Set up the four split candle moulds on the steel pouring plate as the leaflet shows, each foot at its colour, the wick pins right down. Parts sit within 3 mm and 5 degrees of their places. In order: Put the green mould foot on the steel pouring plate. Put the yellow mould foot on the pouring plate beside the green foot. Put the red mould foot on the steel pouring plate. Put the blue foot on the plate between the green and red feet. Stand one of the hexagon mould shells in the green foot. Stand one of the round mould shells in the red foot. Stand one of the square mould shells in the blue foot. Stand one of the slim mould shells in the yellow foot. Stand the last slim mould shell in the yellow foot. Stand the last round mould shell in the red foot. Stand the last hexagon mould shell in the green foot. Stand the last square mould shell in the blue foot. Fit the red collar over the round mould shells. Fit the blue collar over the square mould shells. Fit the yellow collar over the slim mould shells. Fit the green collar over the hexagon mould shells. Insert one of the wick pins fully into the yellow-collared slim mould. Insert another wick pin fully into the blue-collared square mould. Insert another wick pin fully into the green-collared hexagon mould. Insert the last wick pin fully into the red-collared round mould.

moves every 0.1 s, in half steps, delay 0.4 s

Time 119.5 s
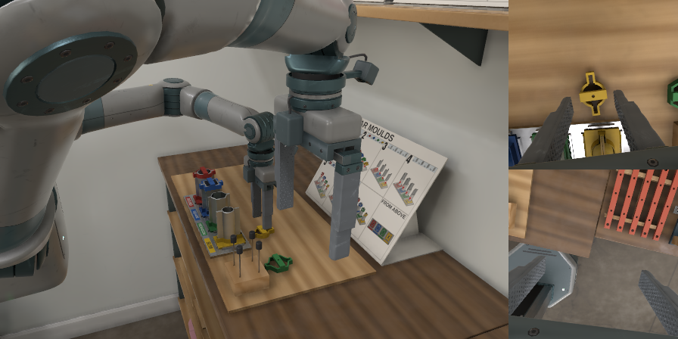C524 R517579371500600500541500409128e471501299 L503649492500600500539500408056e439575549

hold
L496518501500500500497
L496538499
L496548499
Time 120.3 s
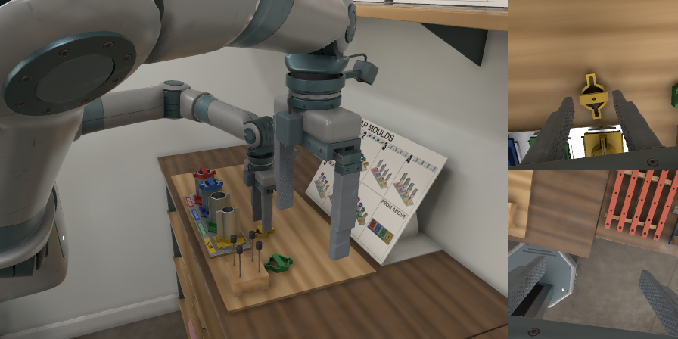C524 R517579371500600500541500409128e471501299 L503656492500600500539500408053e439578548

hold
hold
L498498500500500500478
hold
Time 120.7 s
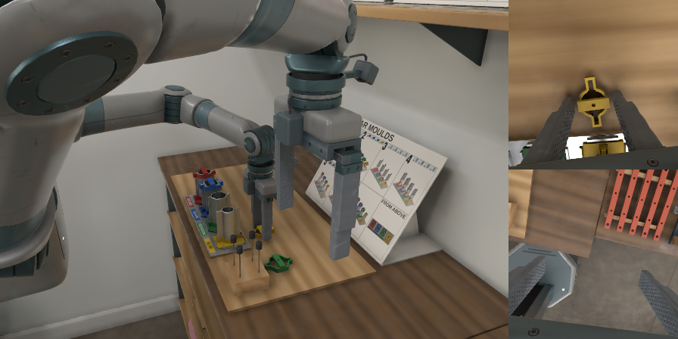C524 R517579371500600500541500409128e471501299 L503658492500600500539500408053e439580548

hold
hold
L498484500e502484500
L498456500
L496422499
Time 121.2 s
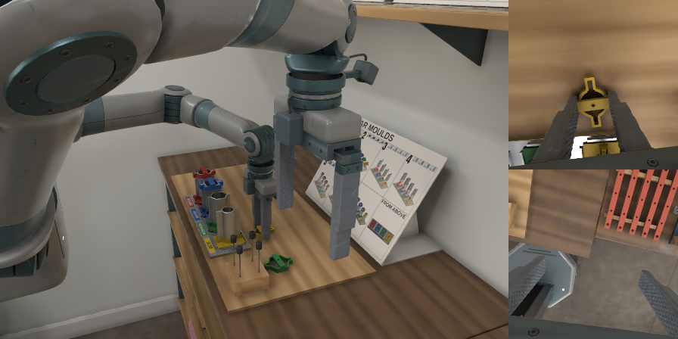C524 R517579371500600500541500409128e471501299 L503658492500600500539500408040e439580548

L489396498
L478384492500502500500
L463384484
L445394475500504500500e484438511
L430406470500506502500
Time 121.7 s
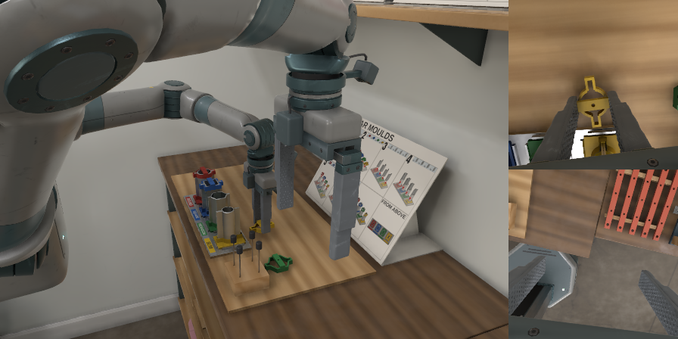C524 R517579371500600500541500409128e471501299 L503649492501600500539500408040e439573549

L425434469498508502500
L430470470498506502500
L445508477498504502500
L465534486
